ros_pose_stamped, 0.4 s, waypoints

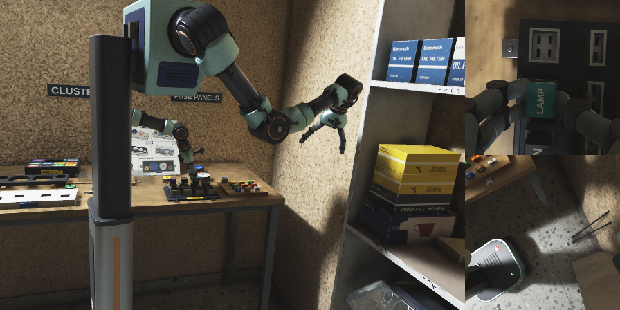R 604 -133 321, 10 43 -90, 85 -50 -15, 126, tips 0 -75 146, 12 74 147, -12 74 147. L 322 361 59, 35 -1 -94, -17 -98 -5, 16, tips 0 16 143, 12 -18 145, -12 -18 146. Base. Camera -286 -1057 561, 48 85 -24, 88 -47 7
right_pose: {position: {x: 0.6041, y: -0.1332, z: 0.3205}, orientation: {x: -0.853, y: -0.472, z: -0.149, w: 0.168}}
right_gripper: {position: 0.1261}
right_thumb: {thumb_x: 0.0000, thumb_y: -0.0749, thumb_z: 0.1456}
right_index: {index_x: 0.0115, index_y: 0.0736, index_z: 0.1467}
right_middle: {middle_x: -0.0115, middle_y: 0.0736, middle_z: 0.1467}
left_pose: {position: {x: 0.3215, y: 0.3612, z: 0.0592}, orientation: {x: -0.980, y: 0.088, z: -0.177, w: 0.009}}
left_gripper: {position: 0.0164}
left_thumb: {thumb_x: 0.0000, thumb_y: 0.0158, thumb_z: 0.1427}
left_index: {index_x: 0.0115, index_y: -0.0179, index_z: 0.1453}
left_middle: {middle_x: -0.0115, middle_y: -0.0176, middle_z: 0.1459}
base: {forward: 0.0000, left: 0.0000, turn_left: 0.000}

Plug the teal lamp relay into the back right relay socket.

right_pose: {position: {x: 0.6085, y: -0.1306, z: 0.3186}, orientation: {x: -0.853, y: -0.472, z: -0.146, w: 0.168}}
left_pose: {position: {x: 0.3231, y: 0.3632, z: 0.0583}, orientation: {x: -0.981, y: 0.088, z: -0.172, w: 0.008}}
left_gripper: {position: 0.0016}
left_thumb: {thumb_x: 0.0000, thumb_y: -0.0212, thumb_z: 0.1188}
left_index: {index_x: 0.0115, index_y: 0.0154, index_z: 0.1284}
left_middle: {middle_x: -0.0115, middle_y: 0.0174, middle_z: 0.1282}
base: {forward: 0.0001, left: -0.0001, turn_left: 0.000}
